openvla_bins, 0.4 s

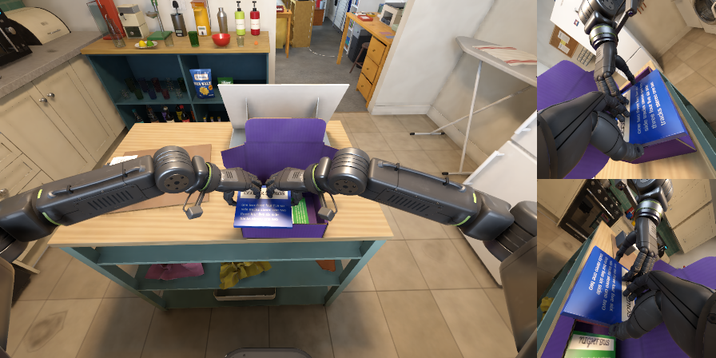R 35 50 548, -12 52 85, -92 -39 11, 48, tips 12 9 105, 17 69 106, 3 70 105, -11 70 102, -23 72 92. L -60 51 546, 13 53 84, -93 36 -8, 47, tips 13 -10 104, 18 -70 106, 4 -69 105, -11 -70 102, -22 -69 93. Base. Head 0 47. Camera 1414, 0 -68 -73

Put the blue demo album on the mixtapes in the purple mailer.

158 131 163 128 128 127 102 129 129 127 128 128 128 128 128 128 128 128 128 128 128 128 158 131 162 128 128 128 104 128 128 129 128 128 128 128 128 128 128 128 128 128 128 128 128 128 128 128 128
